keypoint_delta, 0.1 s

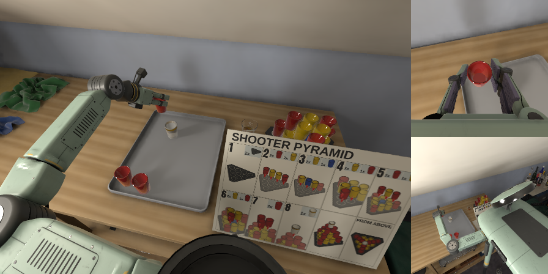R -184 459 620, 37 64 67, 88 0 -48, 46. Base. Head 12 48. Camera 584, 0 74 67, 100 0 0

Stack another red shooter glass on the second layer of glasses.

R539476490517499494503499493 B500500500
